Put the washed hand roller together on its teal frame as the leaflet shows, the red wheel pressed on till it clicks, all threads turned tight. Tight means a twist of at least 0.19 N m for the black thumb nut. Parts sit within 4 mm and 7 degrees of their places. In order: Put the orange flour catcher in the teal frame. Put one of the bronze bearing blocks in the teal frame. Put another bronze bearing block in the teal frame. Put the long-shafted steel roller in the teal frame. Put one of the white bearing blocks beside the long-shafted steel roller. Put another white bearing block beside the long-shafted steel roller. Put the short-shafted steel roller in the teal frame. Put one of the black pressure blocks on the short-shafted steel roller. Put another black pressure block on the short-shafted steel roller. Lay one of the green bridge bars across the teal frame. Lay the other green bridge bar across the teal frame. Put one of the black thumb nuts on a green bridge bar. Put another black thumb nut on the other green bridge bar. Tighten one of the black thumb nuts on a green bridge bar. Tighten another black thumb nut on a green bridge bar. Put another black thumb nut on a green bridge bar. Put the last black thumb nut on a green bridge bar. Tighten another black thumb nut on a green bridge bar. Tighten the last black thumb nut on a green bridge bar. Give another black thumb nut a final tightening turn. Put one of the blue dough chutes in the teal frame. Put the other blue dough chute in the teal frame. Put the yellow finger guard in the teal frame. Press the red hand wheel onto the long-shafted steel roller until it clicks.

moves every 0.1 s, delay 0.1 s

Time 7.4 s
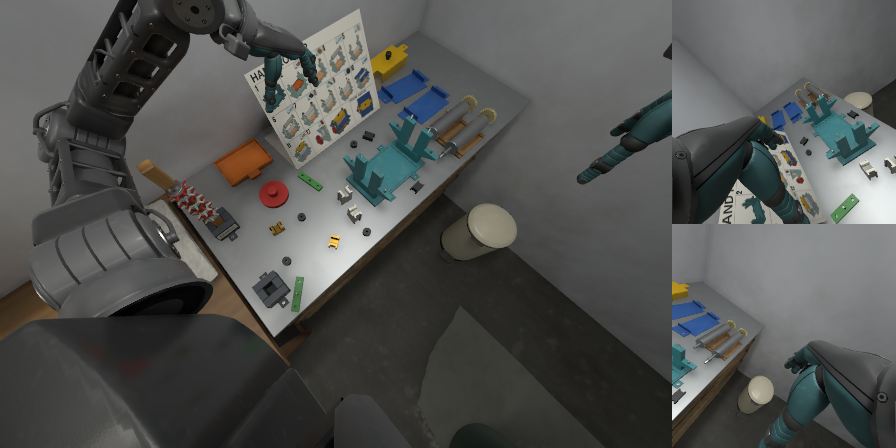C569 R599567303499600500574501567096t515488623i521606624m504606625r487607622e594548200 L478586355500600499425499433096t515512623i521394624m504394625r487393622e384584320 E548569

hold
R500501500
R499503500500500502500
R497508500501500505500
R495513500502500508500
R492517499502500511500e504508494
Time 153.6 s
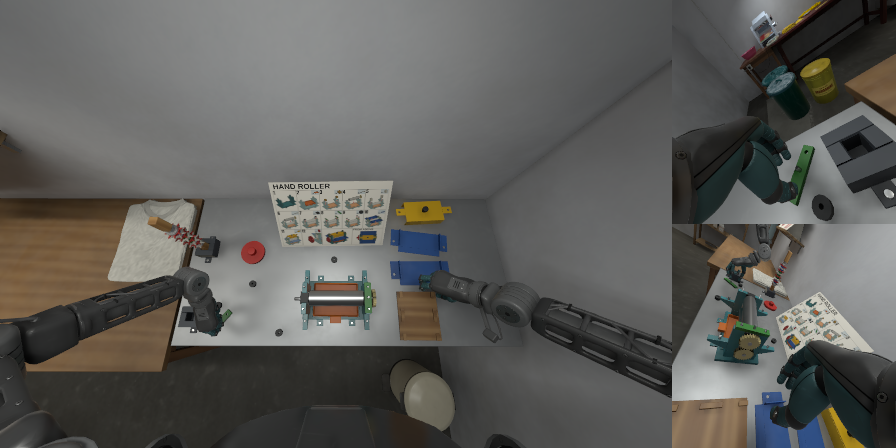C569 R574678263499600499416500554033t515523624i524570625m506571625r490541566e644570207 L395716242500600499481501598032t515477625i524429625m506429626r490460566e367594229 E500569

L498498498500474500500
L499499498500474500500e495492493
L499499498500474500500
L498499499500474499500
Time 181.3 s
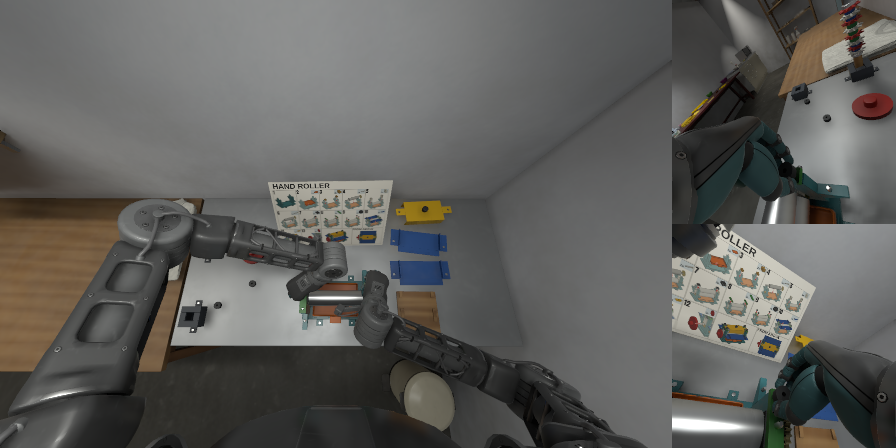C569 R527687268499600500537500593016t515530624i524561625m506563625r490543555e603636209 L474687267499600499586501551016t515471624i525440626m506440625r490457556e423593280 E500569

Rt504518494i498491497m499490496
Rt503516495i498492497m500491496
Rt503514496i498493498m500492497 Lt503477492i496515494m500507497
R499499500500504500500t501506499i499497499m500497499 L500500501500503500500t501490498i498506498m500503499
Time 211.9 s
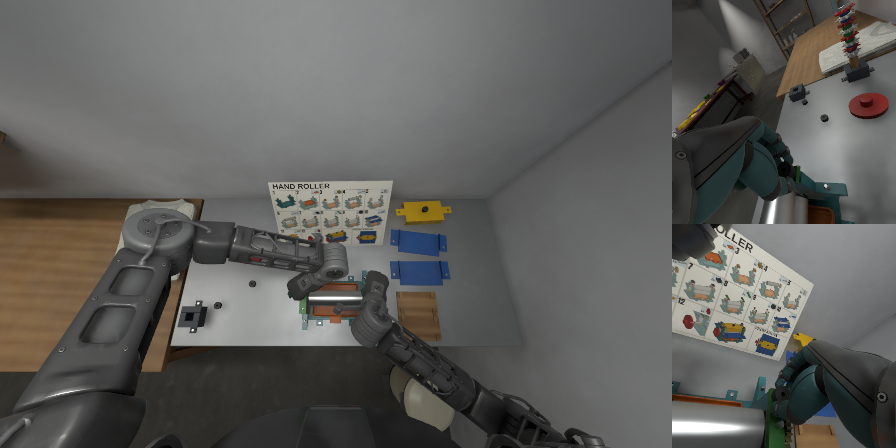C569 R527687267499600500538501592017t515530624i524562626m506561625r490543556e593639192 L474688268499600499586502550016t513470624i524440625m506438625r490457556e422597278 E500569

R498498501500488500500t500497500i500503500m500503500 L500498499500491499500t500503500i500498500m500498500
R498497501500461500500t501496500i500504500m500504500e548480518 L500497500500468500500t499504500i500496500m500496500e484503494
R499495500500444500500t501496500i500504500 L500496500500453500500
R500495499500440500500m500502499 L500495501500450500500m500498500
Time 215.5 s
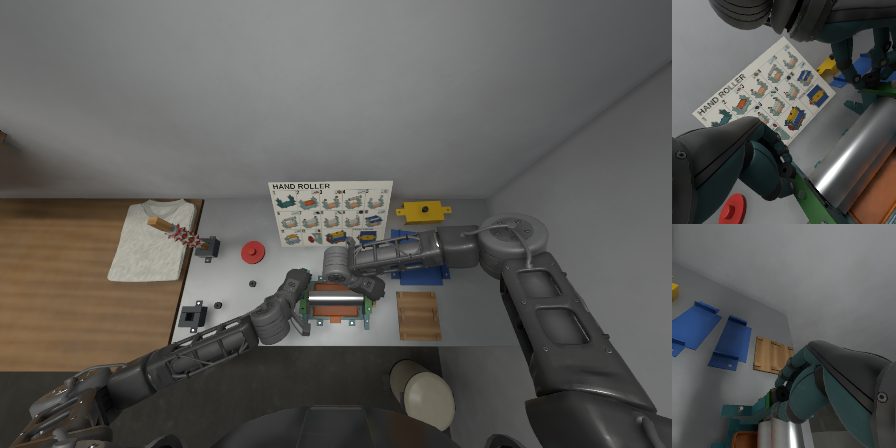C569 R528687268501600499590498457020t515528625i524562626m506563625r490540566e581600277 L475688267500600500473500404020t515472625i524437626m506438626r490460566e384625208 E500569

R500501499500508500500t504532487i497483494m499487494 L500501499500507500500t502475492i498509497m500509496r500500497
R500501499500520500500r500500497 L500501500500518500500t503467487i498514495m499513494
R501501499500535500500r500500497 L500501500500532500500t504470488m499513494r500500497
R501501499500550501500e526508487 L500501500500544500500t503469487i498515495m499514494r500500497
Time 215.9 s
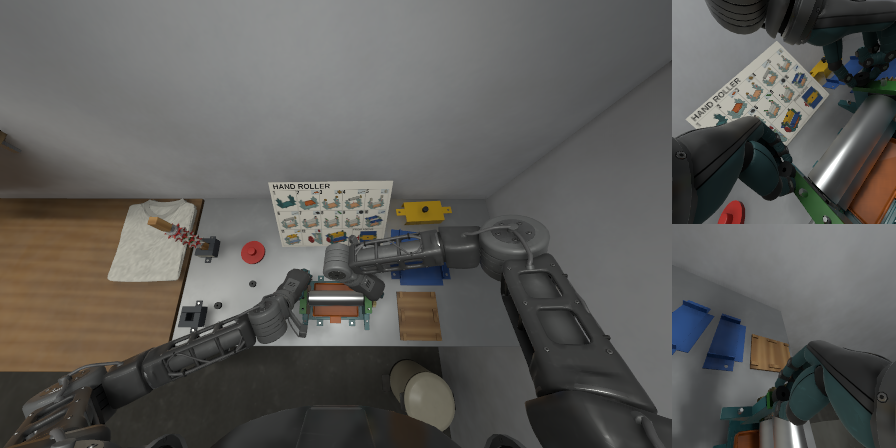C569 R528687268502600500584498446016t514530624i524562626m506562624r490540563e582601276 L475688267500600500462500408016t515470624i524438625m506438625r490460563e382623210 E500569

R501501499500555501500t505530488r500500497 L501500500500549500500
R501501499499553500500 L501500500499546500500r500500497
R500501498499549500500r500501497 L500501500499543499500
R500501498500546500500e533503480 L500500501500541499500r500499497
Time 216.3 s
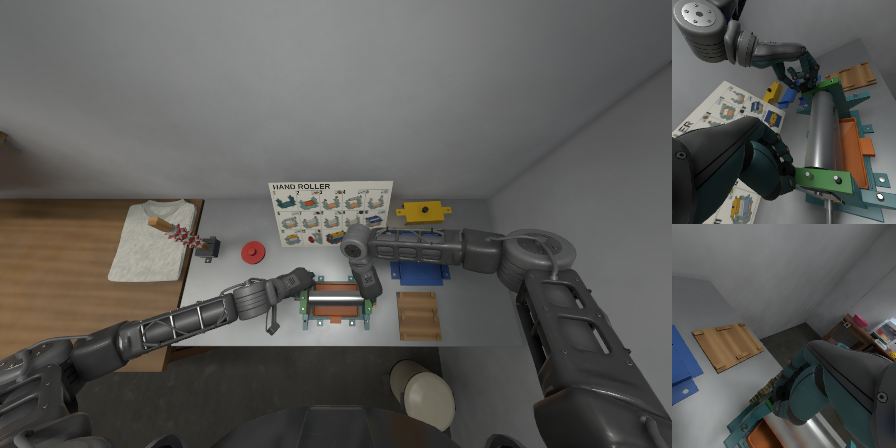C569 R528687268501600499528499404016t514530624i523562626m506562624r490540559e594604270 L475688267500600500414500449015t515469624i524438625m505439625r490460560e374610224 E500569

R500501498500545500500 L500500501500540500500
R500501498500545501500r500501498 L501501500500540500500e510485538
R500501498500547501500 L501501500499542500500r500499499
R500501498500550500500 L500501500499544500500
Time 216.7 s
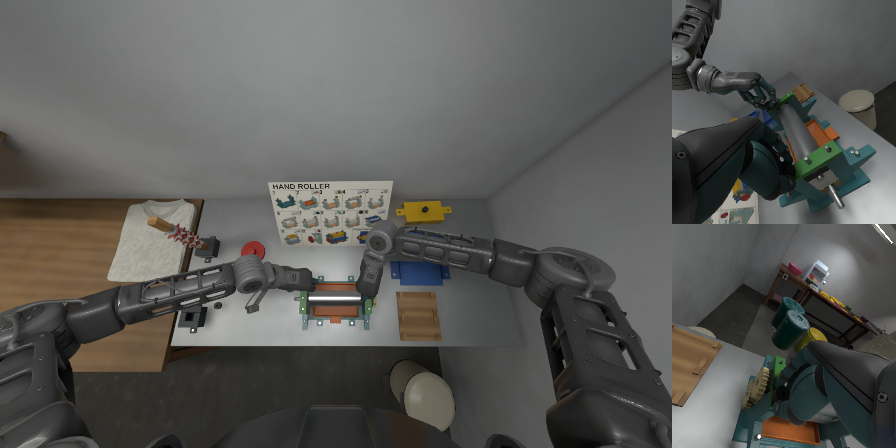C569 R528687267501600498464499407016t514530624i523562626m505561624r490541557e607605261 L474688267500600500400500504015t515469624i524438625m505439625r490459557e375602240 E500569

R499501498500552500500e534495468 L500501500499546500500
R499501498500554500500 L500501500500548500500t501471488i497515494m501513494r500499499
R499500498500552501500e528497464 L500500500500547500500
R498500498501547501500e521507458 L500501499500543501500
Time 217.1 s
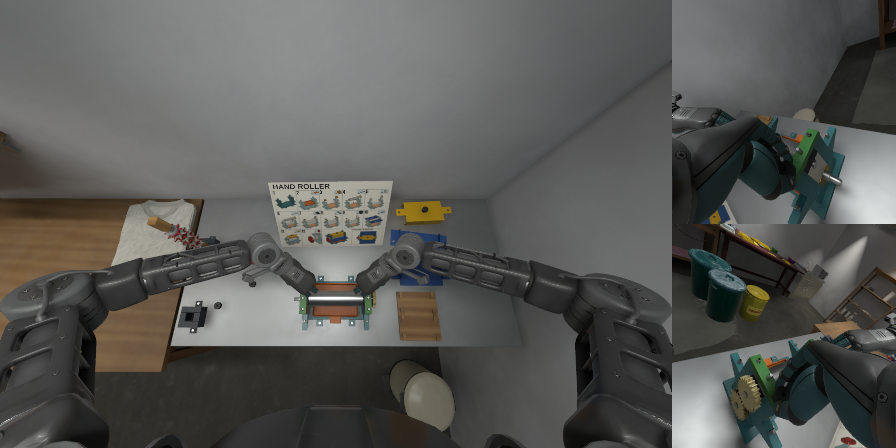C569 R527687267501600498410500456016t513530624i523561626m505562624r490542556e621603248 L474688268501600500422501563015t517468624i524438625m505439625r490458556e384603252 E500569

R498501499501543501500e514516454 L499501499499539501500
R499501500501542501500t510530488m500487494r500501500 L499501499499537501500t497471487
R499500500501541500500e504517460 L498501499500536501500
R498500501501541500500t513531488m499485494 L498501499500536501500
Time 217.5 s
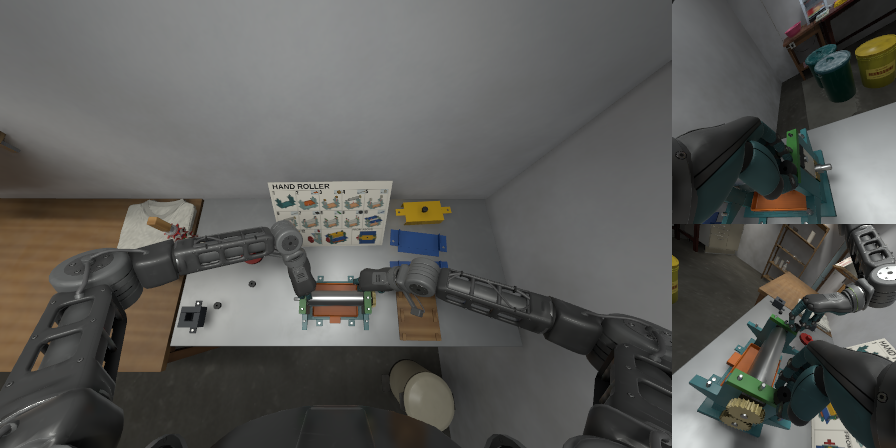C569 R527688267500600498402500518016t509531624i523560625m506563625r490542556e628607231 L475688268501600499469502595015t519469624i524437625m506440624r490457556e396604262 E500569

R499501502501544500500 L498500499500539500500t496470488m500512495e528496519
R500500503500549500500i498489495m499484493 L498500500500543500500
R500500503501547500500 L498500500500540501500
R501500502501529500500 L498501500500524501500
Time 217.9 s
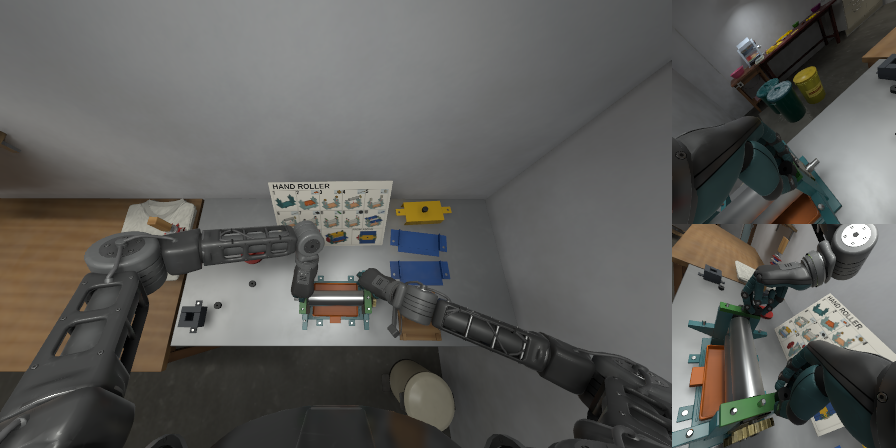C569 R526688266499600498431501572015t513531624i523559625m506564625r490543556e624618214 L475688268501600498525501597015t518469624i524438625m506440625r490457556e407603270 E500569

L497501501501509501500t492470487m500510495
hold
Lt490470487
R501500502500508499500 L499501501501507500500
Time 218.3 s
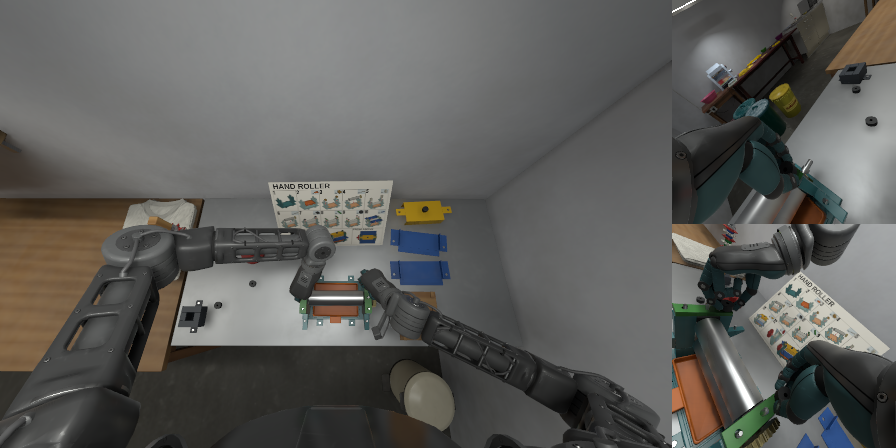C569 R526688267499600499451500587015t514532624i524559625m506564625r490543556e620623207 L475688267500600498545502589015t520469624i523438625m506440625r490457556e412603272 E500569

R501500502500529499500 L499501500501529500500
R501500502500542500500e461531471 L500501500500543500500t491470487i498514495m500512494e523492513
R501500502501531500500 L500501500500530500500
Rt511529488m499482492 L500500499500511500500
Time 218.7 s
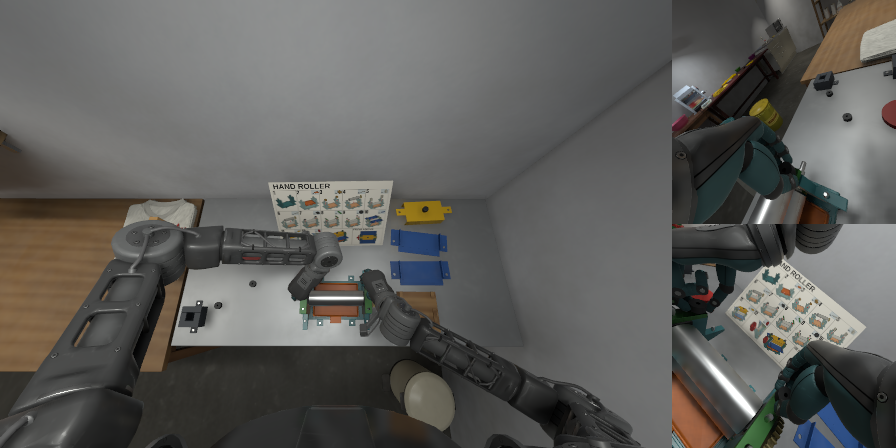C569 R526687267498600499482501598015t512532624i524558625m507565625r490543556e612630200 L474688268500600499572501569015t519469624i523439625m506439625r490457556e417601275 E500569

L501500498500502500500t490471487i498511496m500514494
hold
R503500502500507499500
R503500502500529499500t513530487i498490496m497481491 Lt488471487i498510496m501514493
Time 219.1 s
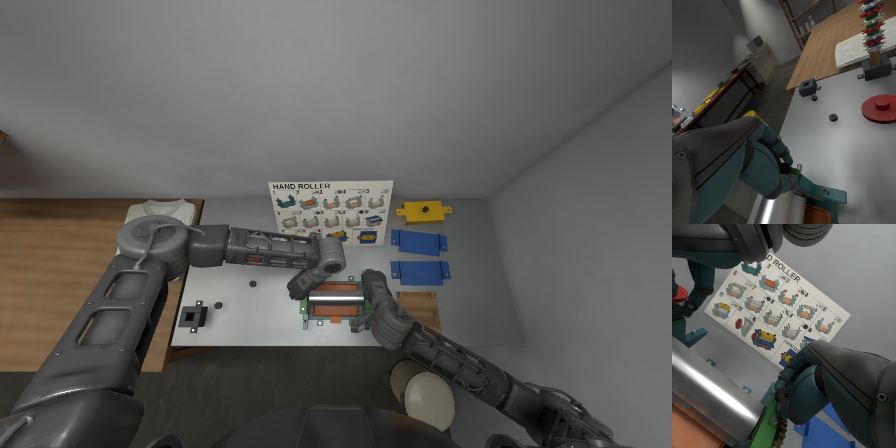C569 R526687267499600500493500600015t511532624i524558624m508565625r490543556e609632198 L474688268499600499579501562014t519468624i523441624m505439625r490457556e419600276 E500569

R503500502500543499500e449524481
R503500501500531499500
Rt515529487m500482492
R503499501
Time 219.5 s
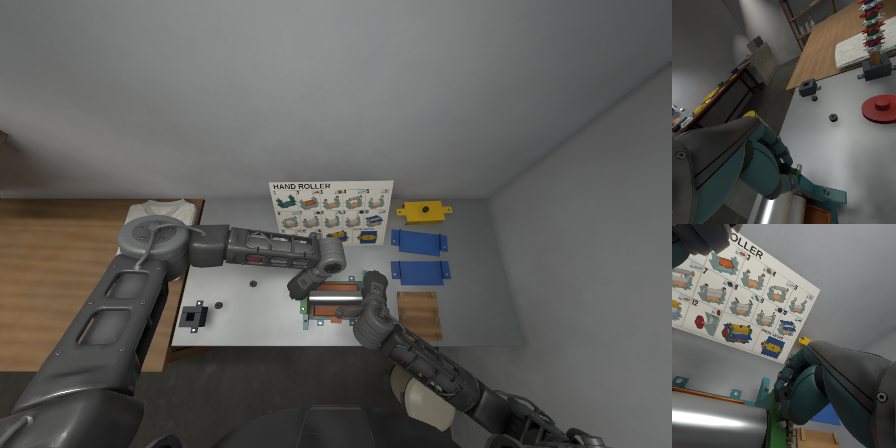C569 R526688267499600500534500594014t510532623i525557624m505565625r490543556e594639192 L474688268499600499578501562014t519469624i523441624m505438625r490457556e419600276 E500569

hold
Rt512520494i498493498m500487495 Lt494481493i499506498m500510496
R503499501500501500500t503505499i499498499m500497499 Lt498495499i500501500m500502499
Rt500498500i500502500m499501500 Lt500502500i500499500m500498500
Rt500497500i500504500m499503500 Lt499503500i500497500m500496500
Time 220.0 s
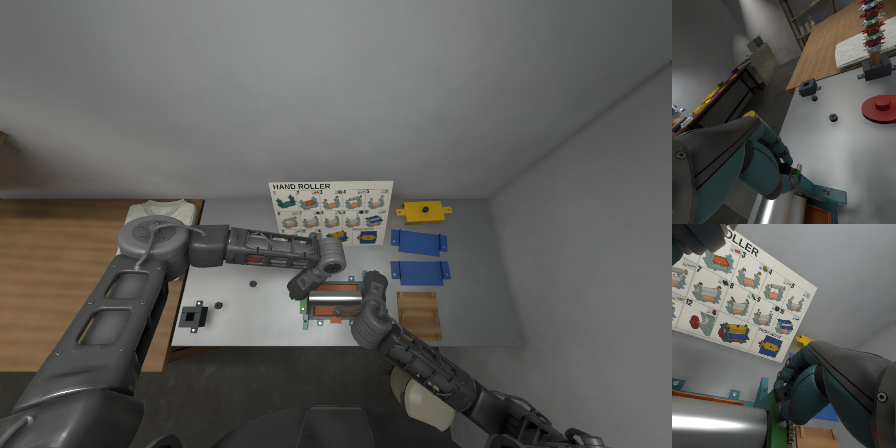C569 R526687267499600500535500594015t509531624i525557624m506565625r490543556e594639192 L474688268499600499579501562015t519469624i524440625m505438625r490457556e419600276 E500569

Rt502493500i500509500m499506500r500500501 Lt498506500i500493500m500493500r500500501
Rt505493500i499510500m500506500r500499505 Lt496510499i500488500m501490500r500501505
R499500500t505495500i498509500m501501500 Lt495509499i500489500m501493500r500503506
Rt504497501i498504501m501499500r500499505 Lt497504500i500495501r500502507
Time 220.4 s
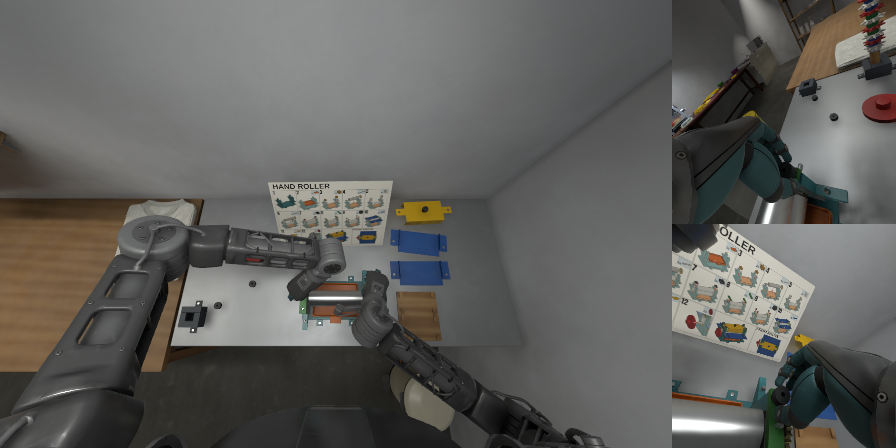C569 R527687268500600500536500593029t512525623i525568625m505572625r490542559e593639192 L474688267499600499579501562033t517478624i524430625m505429625r490458559e418600276 E500569

Rt503499501r500499505 Lt499500500m501500500r500501505
Rt501501501r500499505 Lt500498500r500500504
Rr500499503 Lt500498500
R499499500t500501500
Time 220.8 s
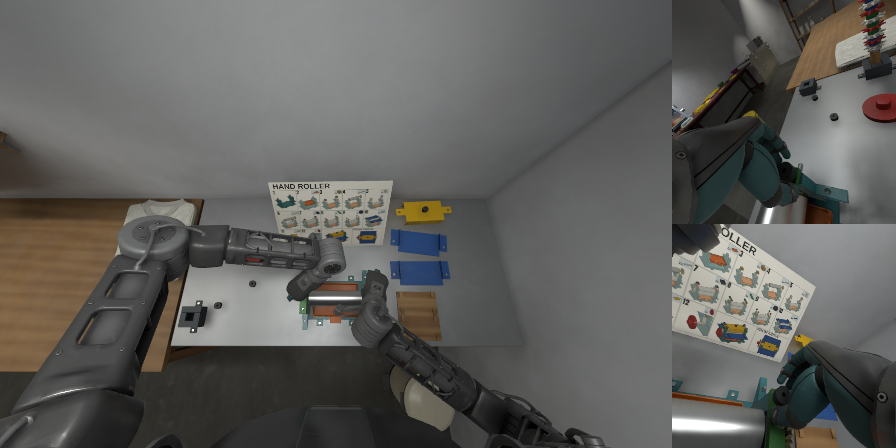C569 R527687268499600500536500593032t515523625i523570625m506570625r490541564e593639192 L474688267499600499579501562037t515480624i524427626m506428625r490460565e418600276 E500569

R500495500500499500500 L500496500
R500483500500497500500r500500501 L499487501
R503474500500494500500 L494483506500499500500
R508475501500488500500 L480492517500495500500
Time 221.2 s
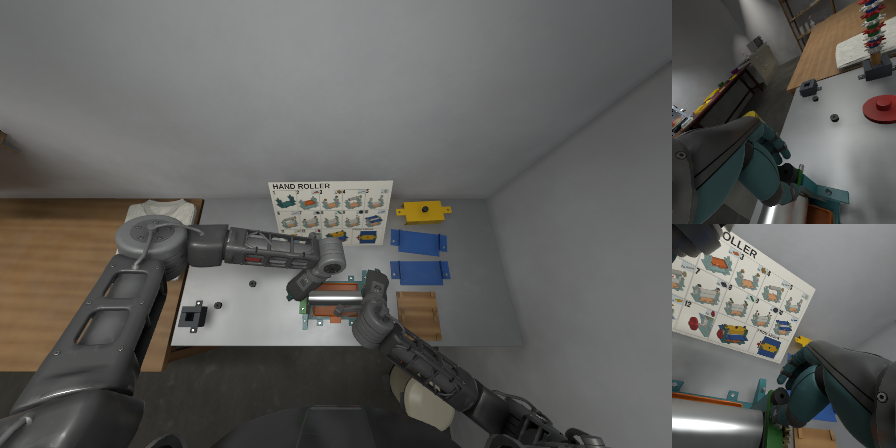C569 R527683268499600500533500594031t515524625i523570625m506570625r490540566e595639192 L474684268500600499579501562036t515478624i524428626m507428625r490460566e416598276 E500569

R516483501500481499500 L464504525500489500500
R527494501500474500500 L451516528500480500500
R535501500500469500500e571449513 L443523524500472500500
R541504498500467500500e574433517 L439530515500468500500
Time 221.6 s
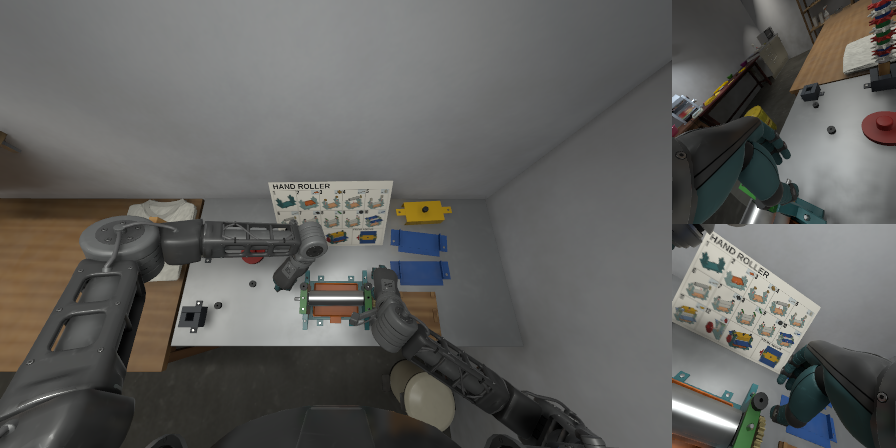C569 R533677268500600500509500600031t515524625i523570625m506570625r490541566e609631194 L461686276500600499568501574036t515478624i524428626m507428625r490460566e406596273 E500569

R541504497500466501500 L438533507500468500500
R541503496500466501500 L439537497500468500500e466505471
R542502495500465500500 L443537491500470500500e471505472
R542501495499465500500 L451535486500474500500e478506475
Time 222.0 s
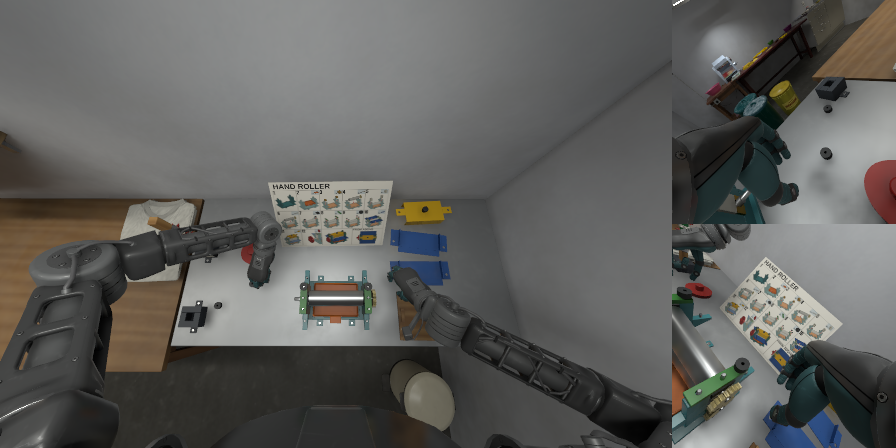C569 R552679266499600500456500590031t515524625i523570625m506570625r490541566e639593205 L432702279500600498522501598036t515478624i524428626m507428625r490460566e388599259 E500569

R540499495499468501500 L463530485501481500500
R532497497500477501500 L479520490501490500500
R523497497500484500500 L492511496
R518498497499487500500 L498506500
